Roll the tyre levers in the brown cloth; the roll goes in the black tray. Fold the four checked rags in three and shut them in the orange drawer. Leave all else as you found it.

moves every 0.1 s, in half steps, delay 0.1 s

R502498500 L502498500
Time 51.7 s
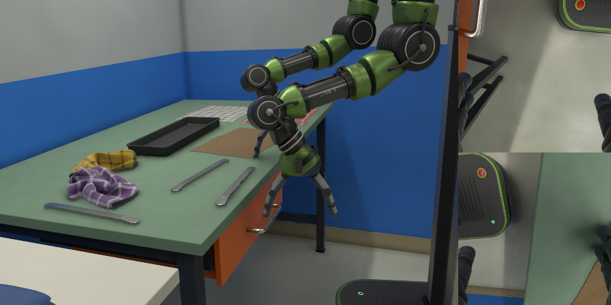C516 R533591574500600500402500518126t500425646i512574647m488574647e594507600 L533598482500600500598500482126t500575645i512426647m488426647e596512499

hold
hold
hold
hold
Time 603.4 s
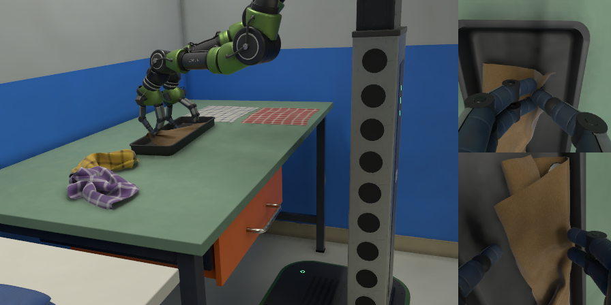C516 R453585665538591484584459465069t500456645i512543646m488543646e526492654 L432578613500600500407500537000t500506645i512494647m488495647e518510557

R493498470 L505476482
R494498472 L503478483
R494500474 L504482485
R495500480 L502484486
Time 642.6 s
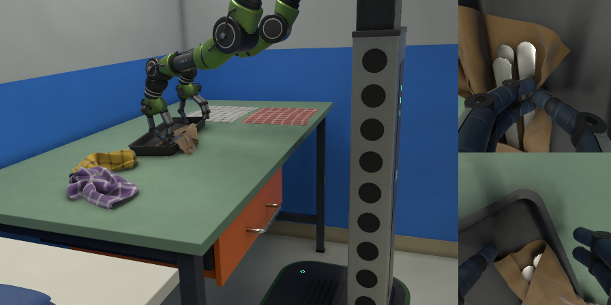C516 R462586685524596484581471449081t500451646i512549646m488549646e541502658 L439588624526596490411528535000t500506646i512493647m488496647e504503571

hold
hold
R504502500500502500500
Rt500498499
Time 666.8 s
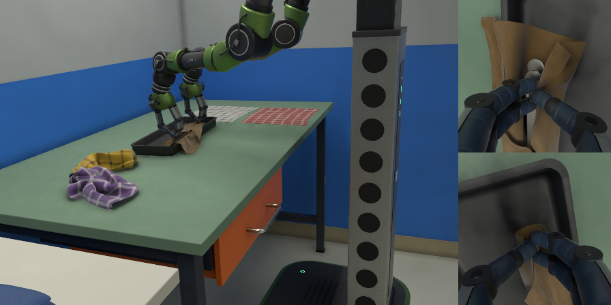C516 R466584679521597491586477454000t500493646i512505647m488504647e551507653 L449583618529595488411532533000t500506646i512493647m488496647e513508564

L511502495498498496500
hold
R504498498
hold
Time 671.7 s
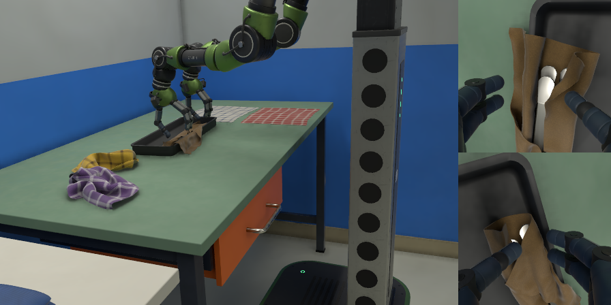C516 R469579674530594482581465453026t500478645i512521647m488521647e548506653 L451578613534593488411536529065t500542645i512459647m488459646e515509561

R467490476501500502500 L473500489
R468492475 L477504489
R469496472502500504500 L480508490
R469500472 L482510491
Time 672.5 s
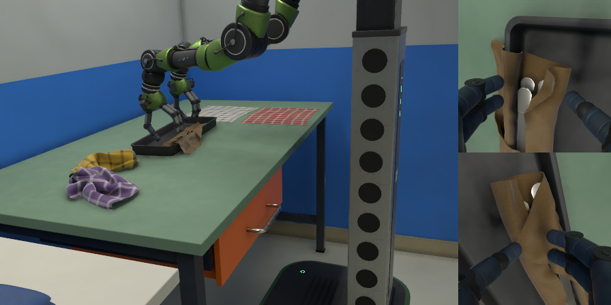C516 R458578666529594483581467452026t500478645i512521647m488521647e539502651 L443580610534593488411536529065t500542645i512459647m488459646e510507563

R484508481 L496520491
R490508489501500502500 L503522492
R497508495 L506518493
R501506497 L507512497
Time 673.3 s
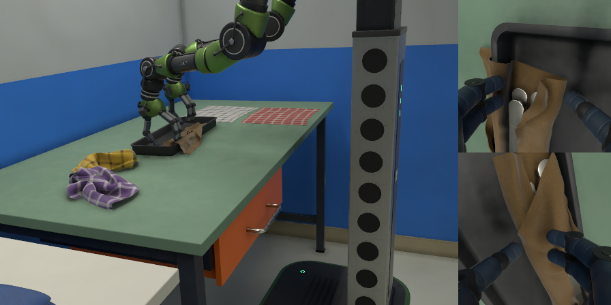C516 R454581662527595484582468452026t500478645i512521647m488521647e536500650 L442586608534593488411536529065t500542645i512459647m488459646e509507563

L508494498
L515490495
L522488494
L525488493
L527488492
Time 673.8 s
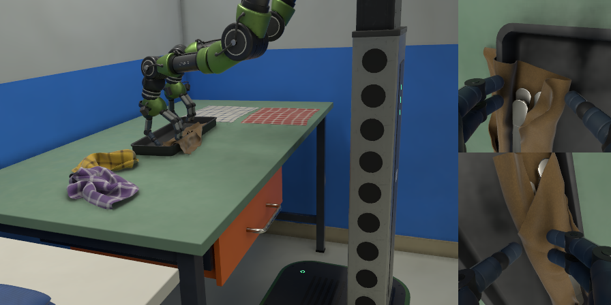C516 R454581662527595484582468452026t500478645i512521647m488521647e536500650 L444585608534593489411536529065t500542645i512459647m488459646e511508562

L525488493
L525488493
L525488493
L525486493
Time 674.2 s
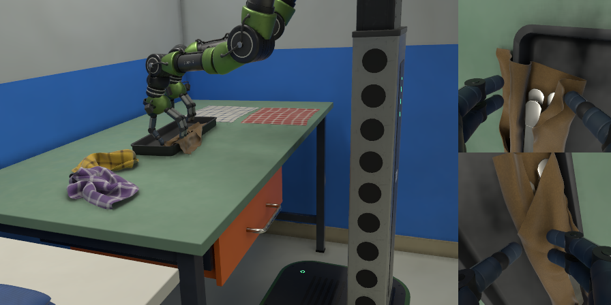C516 R454581662527595484582468452026t500478645i512521647m488521647e536500650 L448583607534593489411536529065t500542645i512459647m488459646e515509559

L525488493
L525488493
L525490493
L526492490
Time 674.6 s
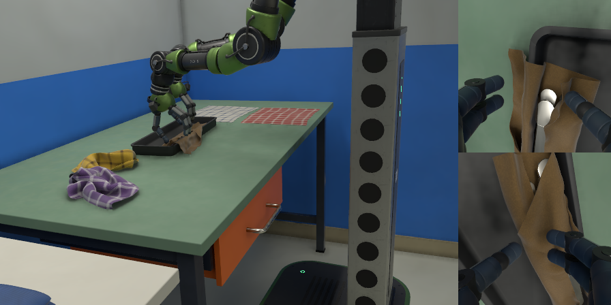C516 R454581662527595484582468452026t500478645i512521647m488521647e536500650 L451581606534593489411536529065t500542645i512459647m488459646e518510557

L526492490
L525494488
L525496488
L518496491
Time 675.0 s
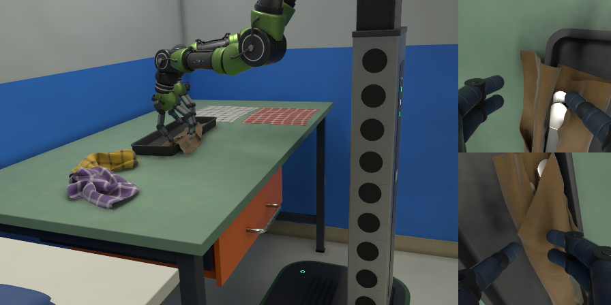C516 R454581662527595484582468452026t500478645i512521647m488521647e536500650 L456580604534593488411536529065t500542645i512459647m488459646e522511555

hold
hold
hold
hold
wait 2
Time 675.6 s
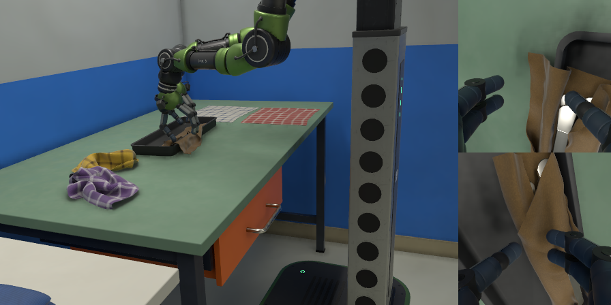C516 R454581662527595484582468452026t500478645i512521647m488521647e536500650 L458580603534593488411536529065t500542645i512459647m488459646e524512553

R503496501 L504492500t500494500i500506500m500506500
R503494501 L508486498t500488500i500512500m500512500
R503488501 L515476495501496502500t500488500i500512500m500512500
R504486503 L521470492498492505500t500489500i500512500m500512500
R503486507 L519472493496482511500t500496499i500503499m500503499
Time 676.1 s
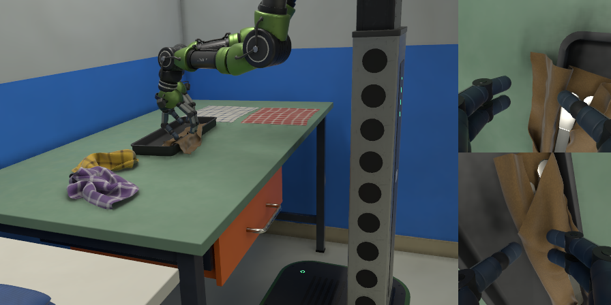C516 R454580662527595484582468452026t500478645i512521647m488521647e536500650 L459577603534593489411536528043t500530646i512470647m488470646e526512552

R505488511 L515480495495474513500t500497500i500503500m500502500
R505490515 L510490498494468516500t500497500i500503500m500502500
R507492514 L508496498494464516500t500491498i500507499m500507499
R505492515 L506496499495464518500t500499500i500501500m500501500
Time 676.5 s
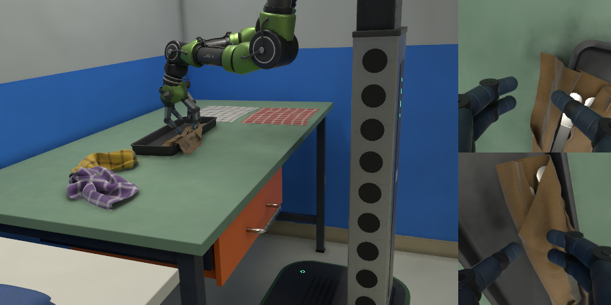C516 R454578664527595484582468452026t500478645i512521647m488521647e537500651 L461574602529595491406530516035t500526645i512474647m488473646e529513550

R507492514 L506496499495464518500i500500501m500501500
R505490515 L507496497495464518500i500499501m500499501
R508492516 L508498498495462518500
R506492517 L506496499497462517500
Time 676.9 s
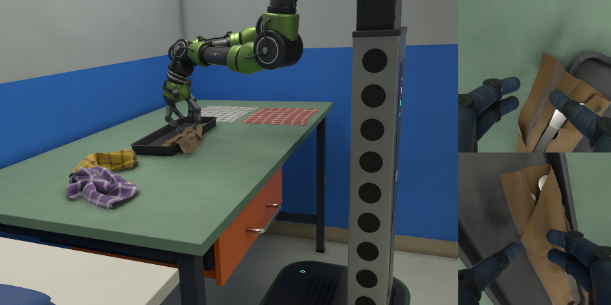C516 R455577666527595484582468452026t500478645i512521647m488521647e537501652 L461574602521597493402521496031t500524645i512476647m488476646e531513549

R508492516 L506496499497462517500
R505492515 L506496499499462516500
R505492515 L506498499499462516500
R505492515502500504500 L506502499500460513500
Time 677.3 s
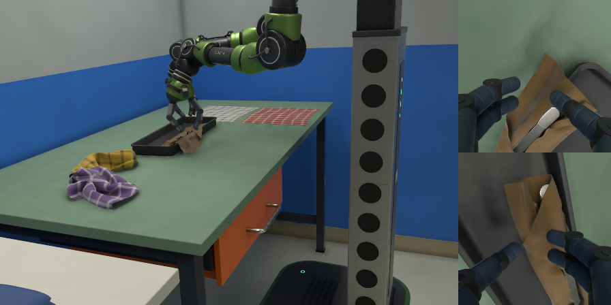C516 R456576669527595484582468452026t500478645i512521647m488521647e538501653 L462574602512599496405511472032t500525645i512476647m488476647e533513548

R508494516504500505500 L505508497499460512500
R508496516505500506500 L504512500500460509500
R508496516506500508500 L503516501499460507500
R508496516506500508500 L503518501499460507500
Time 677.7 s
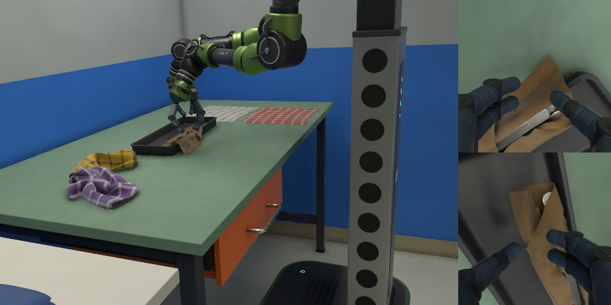C516 R456575672525596486582471452026t500478645i512521647m488521647e540502653 L462575602507600497412505454032t500525645i512476647m488476647e533513548

R508496516507500510500 L503518501499460507500
R509496515507500510500 L503518501501458506500
R509496515507500510500 L502518499501458506500
R508496516506500508500 L504518498500460504500
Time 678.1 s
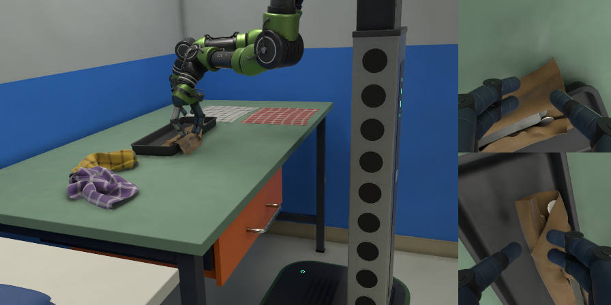C516 R457575675520597489584477451026t500478645i512521647m488521647e544504653 L463578602504600498424502435032t500525645i512476647m488476647e531513550

R508498516506500508500 L504516498500462504500
R507498514506500508500 L503514501500466504500
R506498513505500506500 L503512501502470504500
R506498508504500505500 L502510499502478504500
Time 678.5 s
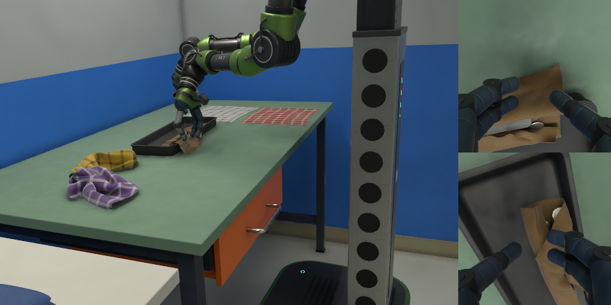C516 R458574678516598492585483450026t500478645i512521647m488521647e548505652 L463581602501600499441500420032t500525645i512476647m488476647e529512553

L502506499501486502500
hold
L502500499500496500500
R502498499
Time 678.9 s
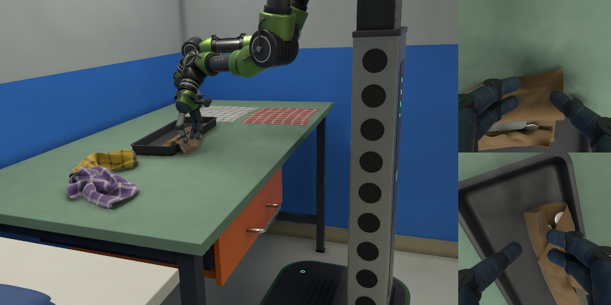C516 R458574679514599494585485450026t500478645i512521647m488521647e549506652 L463582602500600500449500414032t500525645i512476647m488476647e528512554

hold
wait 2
L500500500
L500504500500496500500
L500508500500494500500
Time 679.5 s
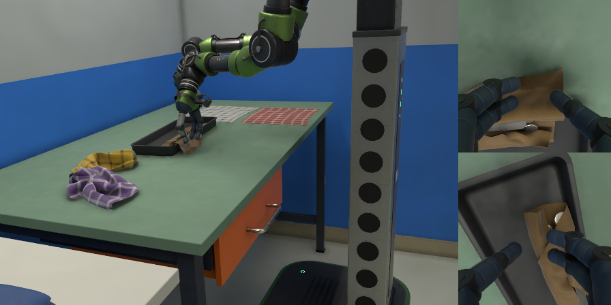C516 R458574679514599494585485450026t500478645i512521647m488521647e549506652 L463582602500600500450500413032t500525645i512476647m488476647e528512554

L500512500500492500500
L500514500500490500500
L502514499500490500500
L501514497500490500500
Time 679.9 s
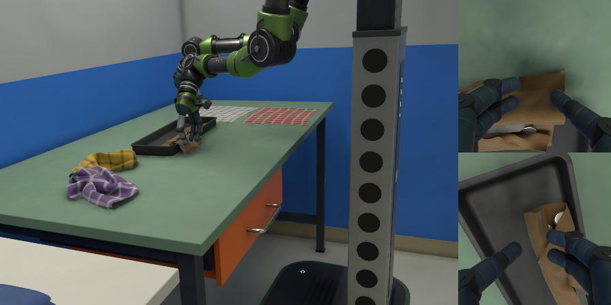C516 R458574679514599494585485450026t500478645i512521647m488521647e549506652 L462585603500600500454500411032t500525645i512476647m488476647e527512555

L501514497500490500500
L500514500500490500500
L500514500501490502500
L500514500501490502500
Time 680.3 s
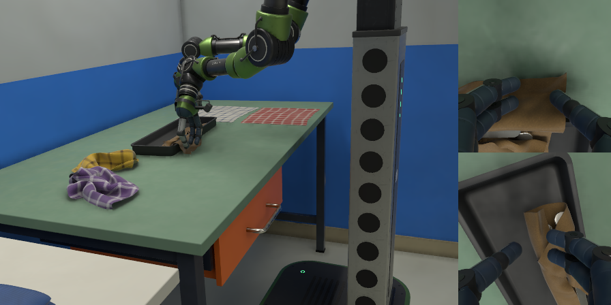C516 R458574679514599494585485450026t500478645i512521647m488521647e549506652 L462587603500600500459500409032t500525645i512476647m488476647e526512556

L500514500500490500500
L500512500500492500500
L500508500500494500500
L502506499500496500500
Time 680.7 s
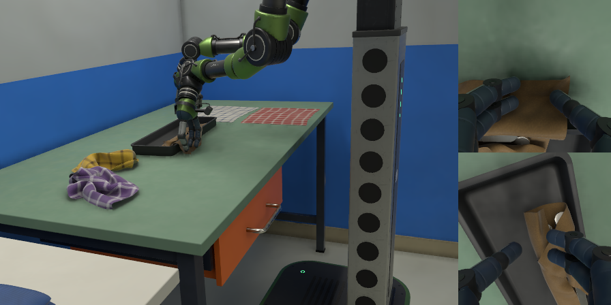C516 R458574679514599494585485450026t500478645i512521647m488521647e549506652 L462589603500600500464500407032t500525645i512476647m488476647e525511557

hold
hold
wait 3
L502502499
hold
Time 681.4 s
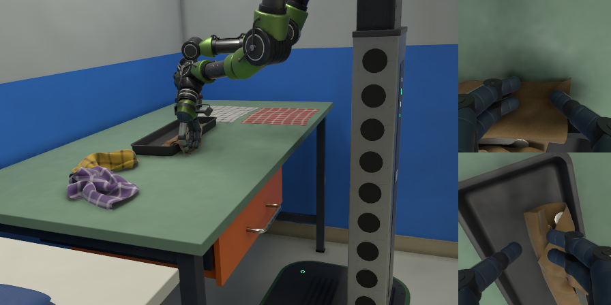C516 R458574679514599494585485450026t500478645i512521647m488521647e549506652 L462590603500600500465500406032t500525645i512476647m488476647e524511558

L502502499
hold
L500502500
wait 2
Li500499500
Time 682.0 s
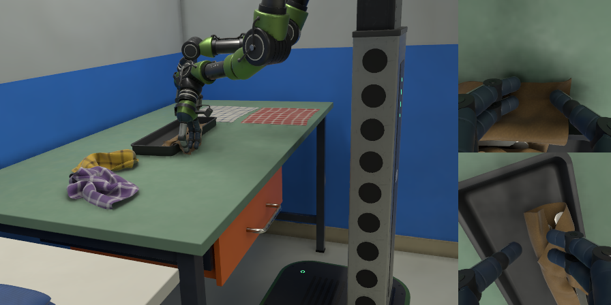C516 R458574679514599494585485450026t500478645i512521647m488521647e549506652 L462591603500600500465500406031t500525645i512477647m488476647e524511558

hold
hold
L502502499i500499500
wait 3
Lt500495500i500504500m500505500
L502504499
Li500505500
Lt500495500i500504500m500504500
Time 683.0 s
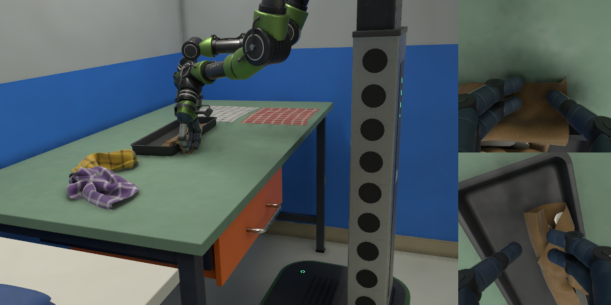C516 R458574679514599494585485450026t500478645i512521647m488521647e549506652 L462591603500600500465500406023t500521645i512480646m488480646e524511558

L501502497i500504500m500504500
Lt500496500i500504500m500504500
L501504497t500496500i500504500m500504500
Lt500496500i500504500m500504500
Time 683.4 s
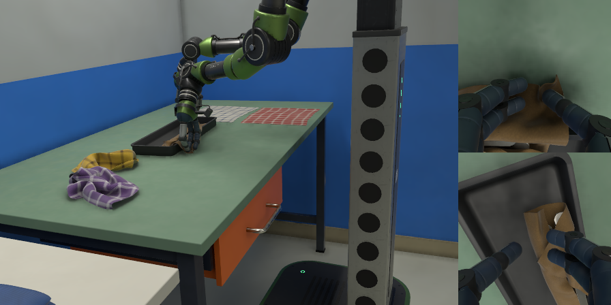C516 R458574679514599494585485450026t500478645i512521647m488521647e549506652 L462591603500600500465500406015t500516645i512484646m488483646e524511558

Lt500496500i500504500m500504500
Lt500496500i500504500m500504500
Lt500496500i500504500m500504500
Lt500496501i500504501m500504501
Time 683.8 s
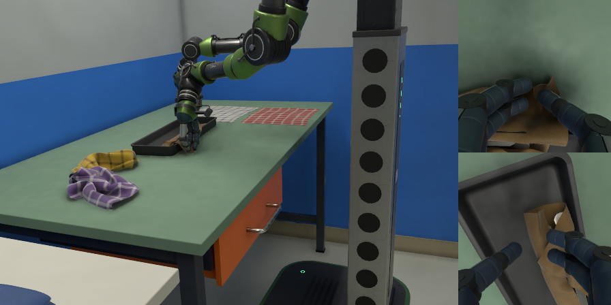C516 R458574679514599494585485450026t500478645i512521647m488521647e549506652 L462591603500600500465500406006t500511645i512489646m488487646e524511558

Lt500496501i500504501m500504501
Lt500496500i500504500m500504500
Lt500494500i500506500m500506500
L503504496t500498499i500506499m500506499
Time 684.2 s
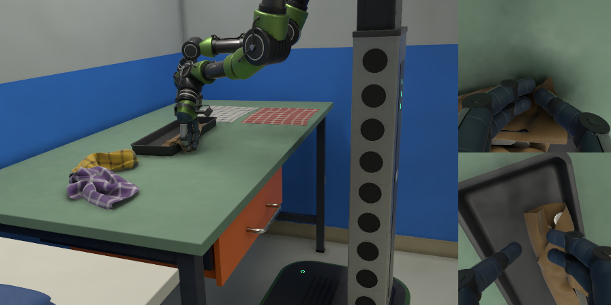C516 R458574679514599494585485450026t500478645i512521647m488521647e549506652 L462591603500600500465500406000t500508646i512492647m488490647e524511558

Lt500499499i500507499m500502499
Lt500494497i500505498m500505498
Lt500487495i500508496m500508497
L503502496t500482492i500511494m500512495
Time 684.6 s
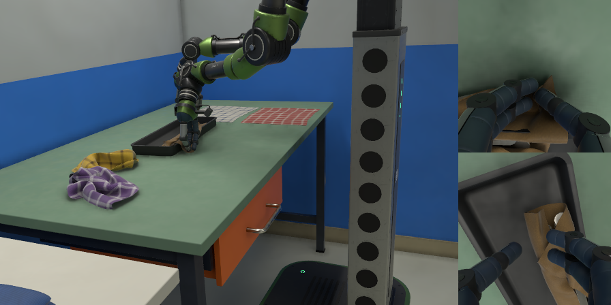C516 R458574679514599494585485450026t500478645i512521647m488521647e549506652 L462591603500600500465500406000t500509646i512495647m488491647e524511558

L501502497t500482491i500513493m500513494
Li500513494
L501504497
L502504499m500512495
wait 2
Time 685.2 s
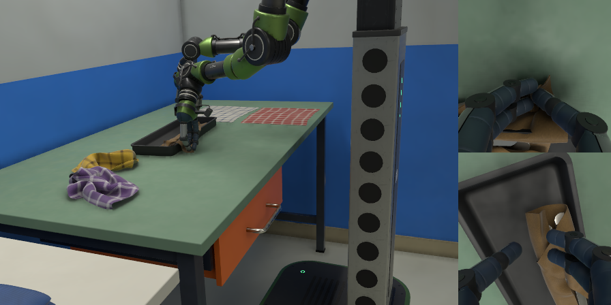C516 R458574679514599494585485450026t500478645i512521647m488521647e549506652 L462591603500600500465500406000t500506646i512495647m488492646e524511558

L499504498
hold
hold
hold
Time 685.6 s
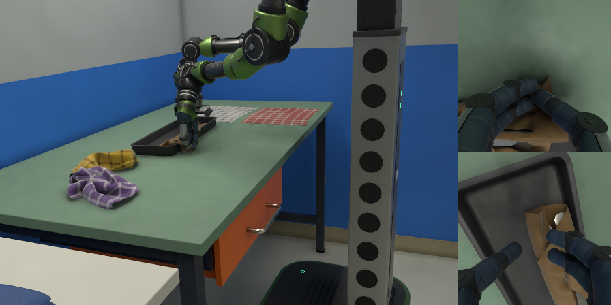C516 R458574679514599494585485450026t500478645i512521647m488521647e549506652 L462591603500600500465500406000t500506646i512495647m488492646e524511558

L500504500
hold
hold
hold
hold
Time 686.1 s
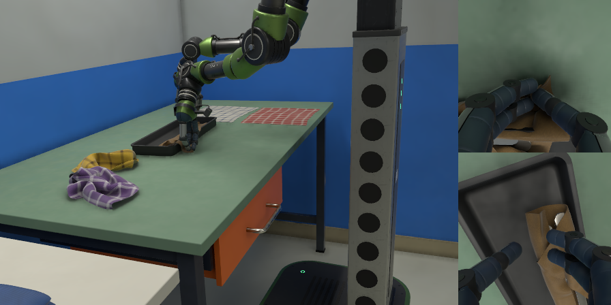C516 R458574679514599494585485450026t500478645i512521647m488521647e549506652 L461591604500600500465500406000t500506646i512495647m488493646e524511559

hold
L502498499
L501494497
L501486497
L501476497
R502498499 L499464498
